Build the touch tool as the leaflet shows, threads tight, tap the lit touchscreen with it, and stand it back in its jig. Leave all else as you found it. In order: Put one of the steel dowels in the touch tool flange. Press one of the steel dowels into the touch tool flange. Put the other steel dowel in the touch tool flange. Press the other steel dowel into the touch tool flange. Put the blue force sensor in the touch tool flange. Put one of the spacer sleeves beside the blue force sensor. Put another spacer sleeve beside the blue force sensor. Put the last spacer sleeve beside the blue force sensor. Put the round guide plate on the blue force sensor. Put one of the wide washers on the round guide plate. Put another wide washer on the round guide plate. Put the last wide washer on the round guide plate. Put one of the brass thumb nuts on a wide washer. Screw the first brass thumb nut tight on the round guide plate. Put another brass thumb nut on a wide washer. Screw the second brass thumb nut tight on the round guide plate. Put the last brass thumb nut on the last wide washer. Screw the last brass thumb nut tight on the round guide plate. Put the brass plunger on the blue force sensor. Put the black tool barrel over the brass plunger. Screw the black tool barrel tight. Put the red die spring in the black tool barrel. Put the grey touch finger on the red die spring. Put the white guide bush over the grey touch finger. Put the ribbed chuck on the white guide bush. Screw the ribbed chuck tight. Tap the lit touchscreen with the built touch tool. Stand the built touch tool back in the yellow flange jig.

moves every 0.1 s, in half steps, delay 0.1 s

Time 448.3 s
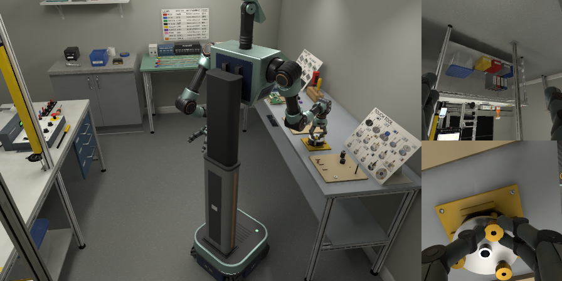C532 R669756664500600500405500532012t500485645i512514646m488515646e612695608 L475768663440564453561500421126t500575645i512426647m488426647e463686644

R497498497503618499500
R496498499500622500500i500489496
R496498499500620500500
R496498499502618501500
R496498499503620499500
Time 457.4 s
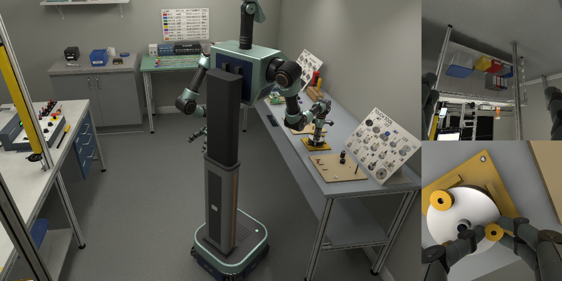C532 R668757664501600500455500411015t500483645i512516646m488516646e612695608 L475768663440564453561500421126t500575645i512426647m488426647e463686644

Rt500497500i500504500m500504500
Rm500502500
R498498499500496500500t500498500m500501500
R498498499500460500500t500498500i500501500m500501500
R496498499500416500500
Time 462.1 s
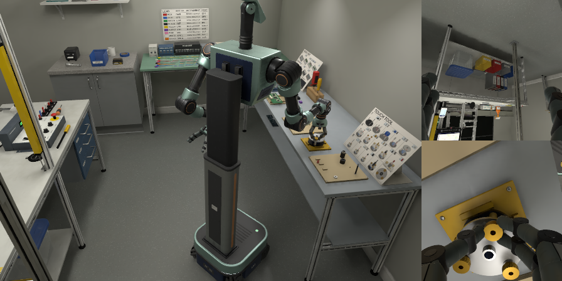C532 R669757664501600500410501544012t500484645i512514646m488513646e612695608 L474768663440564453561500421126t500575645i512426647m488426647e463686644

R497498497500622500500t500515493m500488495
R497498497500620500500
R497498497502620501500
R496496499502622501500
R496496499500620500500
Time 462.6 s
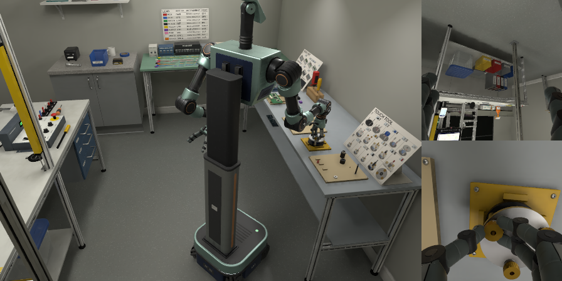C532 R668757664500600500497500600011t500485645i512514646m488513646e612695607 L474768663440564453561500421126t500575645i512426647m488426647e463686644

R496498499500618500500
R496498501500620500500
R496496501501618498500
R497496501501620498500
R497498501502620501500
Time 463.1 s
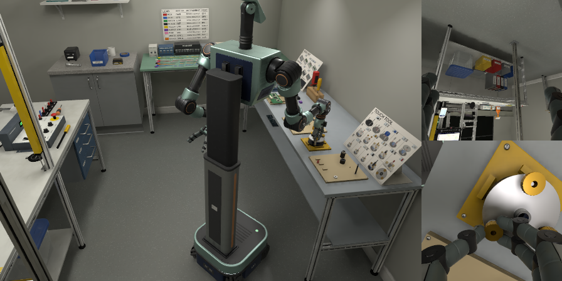C532 R668757664501600499586500552011t500485645i512514646m488513646e611695608 L475768663440564453561500421126t500575645i512426647m488426647e463686644

R497498501502618501500
R497496501502618501500
R499496502501620498500
R499498502500618500500
R499498502500620500500
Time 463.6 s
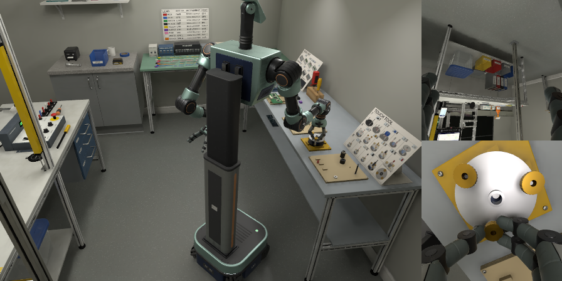C532 R668757664500600500587499451011t500485645i512514646m488513646e611695608 L475768663440564453561500421126t500575645i512426647m488426647e463686644

R500498500502620501500
R500498500501618498500
R500498500501618498500
R501496498500620500500t500509497i500493498m500493498
R501496498502622501500t500501500i500499500m500499500
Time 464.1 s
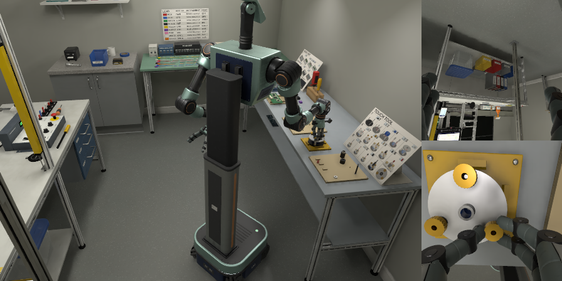C532 R668757665501600500499500400012t500485645i512514646m488513646e612695608 L474768663440564453561500421126t500575645i512426647m488426647e463686644

R501498498500606500500t500499500i500501500m500501500
R501498498500562500500t500498500i500502500m500502500
R499498497500522500500t500497499i500504499m500503499
Rt500497499m500503499
Ri500503500
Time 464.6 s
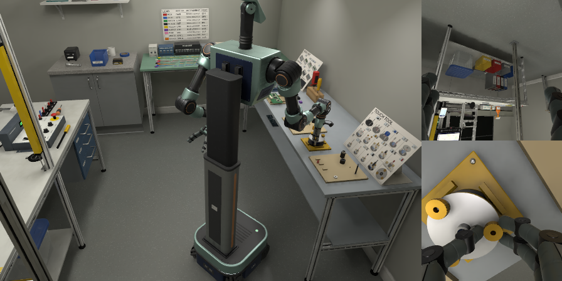C532 R668757664500600500451500413020t500481645i512518646m488517646e612695608 L474768663440564453561500421126t500575645i512426647m488426647e463686644

R498498499500484500500t500498500m500504500
R498498499500442500500i500502501
R498498499500404500500t500499501
R496498499500386500500t500499501
R496498499500382500500
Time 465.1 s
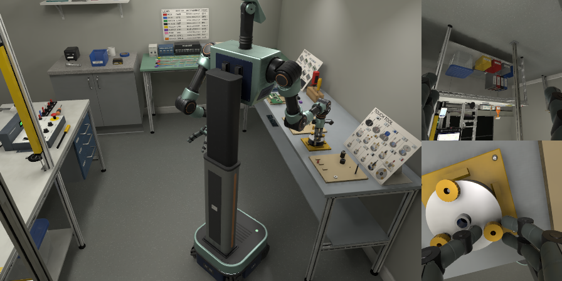C532 R668757665500600500517500402024t500479645i512520647m488520646e612695608 L474768663440564453561500421126t500575645i512426647m488426647e463686644

R497500497500380500500
R497500497500382500500
R497498497500380500500
R497498497500378500500
R499498497500380500500
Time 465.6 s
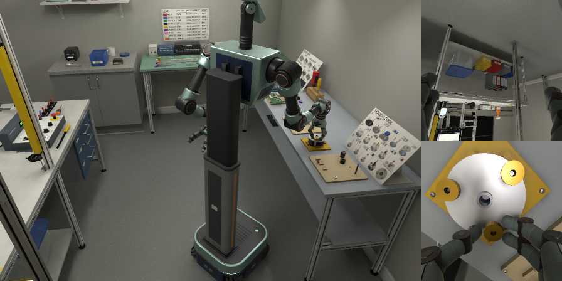C532 R668757664500600500590500457024t500479646i512520647m488520646e611695608 L474768663440564453561500421126t500575645i512426647m488426647e463686644

R499498497500378500500
R499498497500382500500
R499498496498380499500
R499498496498380499500
R501498498500380500500
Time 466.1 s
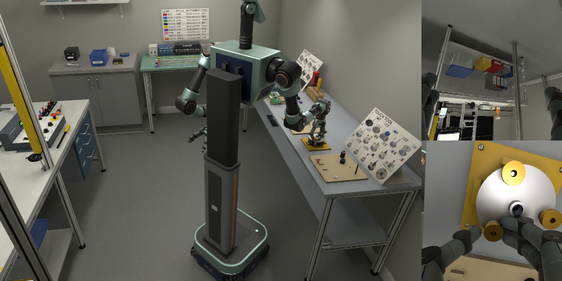C532 R668757664501600499581500559024t500479646i512519646m488520646e611695608 L474768663440564453561500421126t500575645i512426647m488426647e463686644

R501498498500380500500
R501498498500380500500
R501498498500382500500
R501498498500382500500
R501498498500380500500
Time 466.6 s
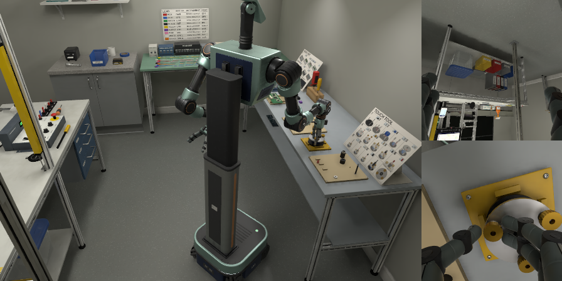C532 R668757664500600500488500599024t500479646i512520647m488519646e612695607 L474768663440564453561500421126t500575645i512426647m488426647e463686644

R500498500498380499500
R500498500498380499500
R500498500500378500500
R500498500500380500500
R500498500500382500500
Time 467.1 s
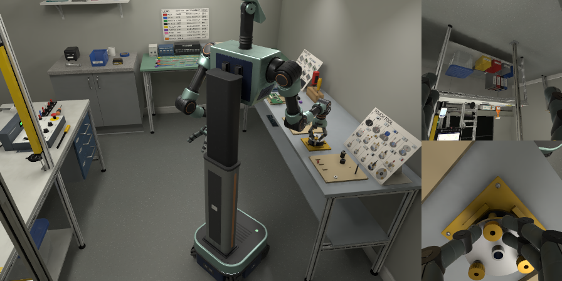C532 R669757664500600500407500537024t500479646i512520647m488520646e612695608 L474768663440564453561500421126t500575645i512426647m488426647e463686644

R498498499498382499500
R498498499498378499500
R497498501500386500500t500503500i500497500m500498500
R498498499500422500500t500505500i500495500m500496500
Rt500505500
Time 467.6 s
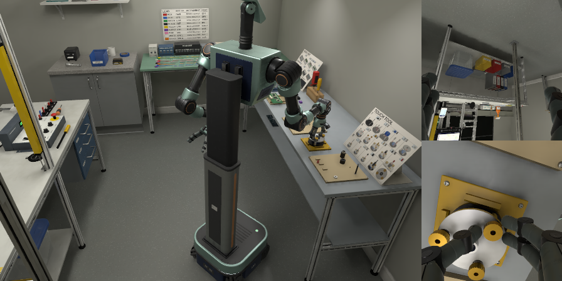C532 R669757664500600500416500446020t500481646i512518647m488519646e612695608 L474768663440564453561500421126t500575645i512426647m488426647e463686644

R499498497500494500500t500505500i500495500m500496500
Rt500500499i500495500m500496500
Rt500501499i500499499m500501500
Rt500513495i500491496m500492497
Rt500526488i500483492m500483493
R498498499500506500500t500534480i500475488m500475488
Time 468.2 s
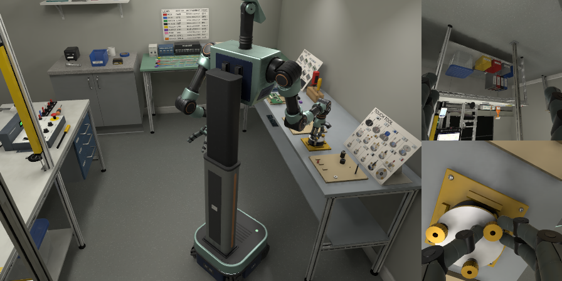C532 R669757664500600500417500444014t500484645i512514646m488515646e612695608 L474768663440564453561500421126t500575645i512426647m488426647e463686644

R498498499500542500500
R497498497501586498500t500531481i500475488
R497498497503612499500
R497496497502616501500t500530482
R497498497502618501500
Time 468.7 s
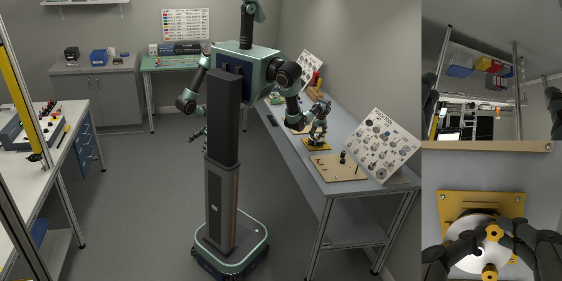C532 R669757664501600500400501501010t500486644i512513646m488513645e612695608 L475768663440564453561500421126t500575645i512426647m488426647e463686644

R497498497500618500500
R496496499500620500500
R496498499500620500500
R496498499501618498500
R496496499501618498500
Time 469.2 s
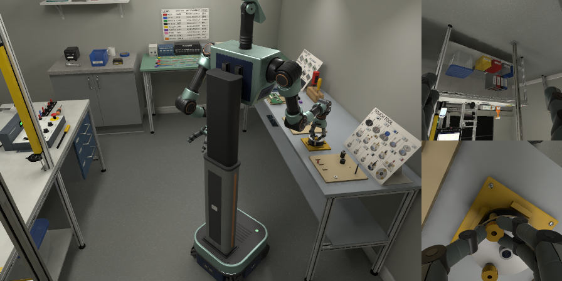C532 R669757663500600500451500587010t500486644i512513646m488513645e612695608 L475768663440564453561500421126t500575645i512426647m488426647e463686644

R496496501503620499500
R497498501502620501500
R497498501502618501500
R497496501500616500500
R497496501500618500500
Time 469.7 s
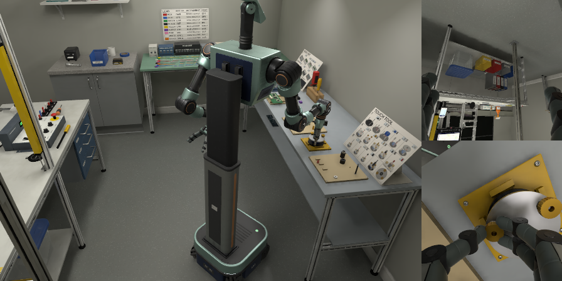C532 R668757663500600500551500586010t500486644i512513646m488513645e611695607 L474768663440564453561500421126t500575645i512426647m488426647e463686644

R499498502500620500500
R499498502501620498500
R499496502501620498500
R498498499500620500500
R500498500502620501500
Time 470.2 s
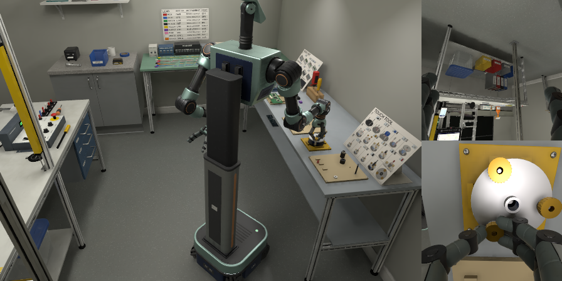C532 R668757664501600500600499498010t500487644i512513646m488514645e611695608 L474768663440564453561500421126t500575645i512426647m488426647e463686644

R500498500502618501500
R498496499500616500500
R498496499500620500500
R501498498500618500500
R501498498502618501500
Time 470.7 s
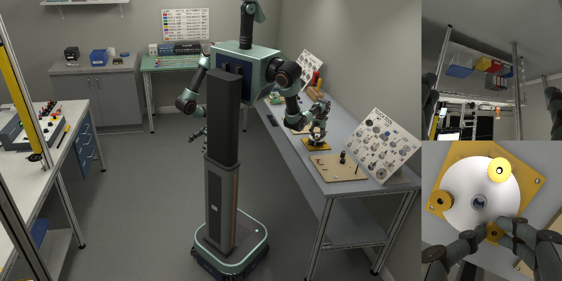C532 R668757665501600500548500412010t500487644i512513646m488514645e612695608 L475768663440564453561500421126t500575645i512426647m488426647e463686644

R499498497500614500500
R499498497500576500500
R497498497500532500500
hold
hold
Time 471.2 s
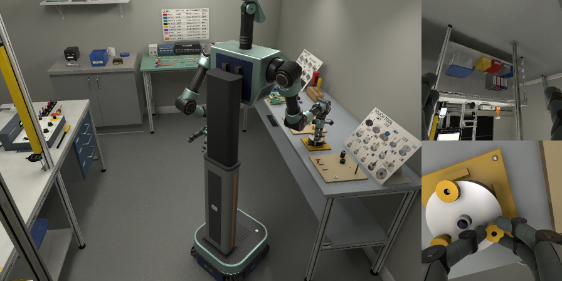C532 R669757665501600500485500401009t500486644i512512645m488514645e612695608 L475768663440564453561500421126t500575645i512426647m488426647e463686644

R497498497500548500500
R499498497500590500500
R497498497502574501500
hold
hold
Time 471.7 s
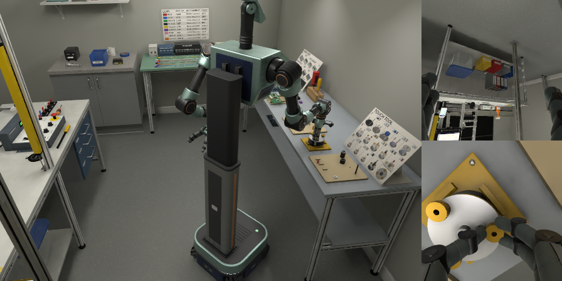C532 R669757664501600500445500416009t500486644i512511645m488514645e612695608 L475768663440564453561500421126t500575645i512426647m488426647e463686644

R496498499500502500500
Rt500523488i500483492m500481492
Rt500508497i500494498m500493498
Rt500499500i500501500m500501500
Rt500498500i500502500m500502500
Rt500498500i500504500m500503500
Rt500498500m500503500
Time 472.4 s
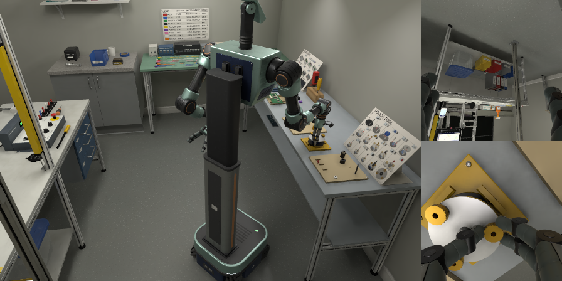C532 R669757664501600500444500417015t500483645i512514646m488517646e612695608 L474768663440564453561500421126t500575645i512426647m488426647e463686644

Ri500503500
Rt500498500m500500499
Rt500499500m500499500
hold
R498494499t500500499
R498484499
R499472497t500501500
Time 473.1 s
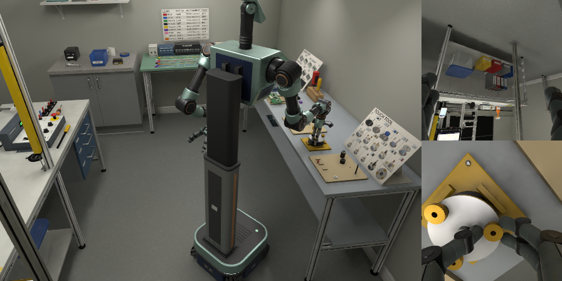C532 R668757665500600500444500417019t500481645i512517646m488518646e612695608 L474768663440564453561500421126t500575645i512426647m488426647e463686644

R499458497i500499499
R499450497i500501500
R499460497t500499500i500502500m500501500
R499474497t500498500i500503501
R498486499m500502501
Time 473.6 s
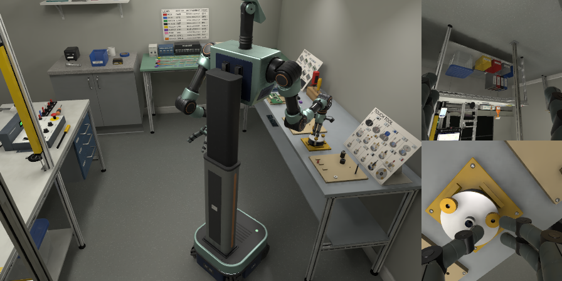C532 R668747664501600500444501417019t500481645i512518646m488518646e612695608 L474768663440564453561500421126t500575645i512426647m488426647e463686644

Rt500498501
hold
hold
B504502500
B514506501
R500500500i500501500 B528512501
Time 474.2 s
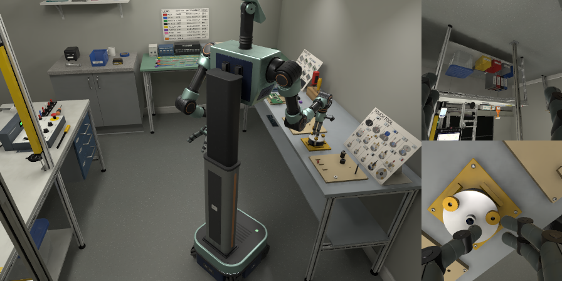C532 R668746665501600500444501417023t500479646i512519646m488520647e613695611 L475768664440565453561500421126t500575645i512426647m488426647e463686647

B541517502
B551522502
B553523503
B553523503
B546520502
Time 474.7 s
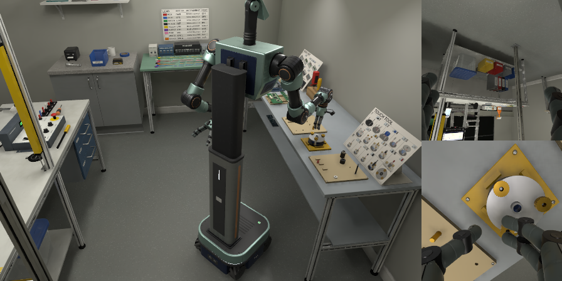C532 R678747691500600500445500417024t500479646i512520646m488520647e623695636 L484768688440564452562499421126t500575645i512426647m488426647e473686671

B534515501
B520509501
hold
hold
hold
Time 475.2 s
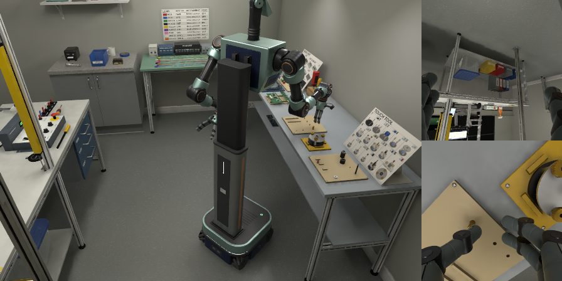C532 R682746704500600500445500416024t500479646i512520646m488520647e626695646 L488768700440564452562499422126t500575645i512426647m488426647e476686680

hold
hold
hold
hold
hold
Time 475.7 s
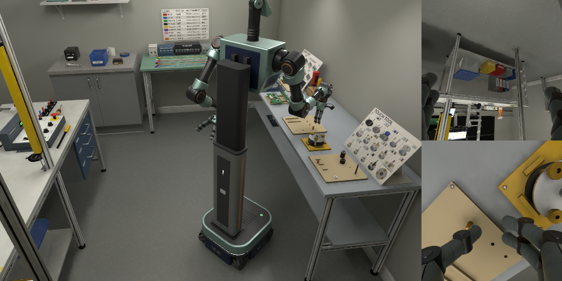C532 R682746703500600500445500416024t500479646i512520646m488520647e626695646 L488768700440564452562499422126t500575645i512426647m488426647e476686681

hold
hold
R499498510500494500500
R497502527500488500500
R494524549500480500500
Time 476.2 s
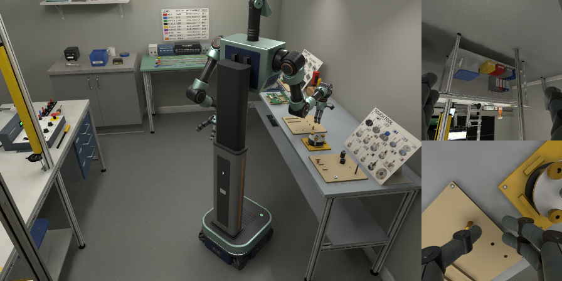C532 R682746704500600500447500415024t500479646i512520646m488520647e626694648 L488768699440565452562500422126t500575645i512426647m488426647e476686681

R492548565500472500500
R492556559500474500500
R493550544500480500500
R497534522
R499520508501496498500
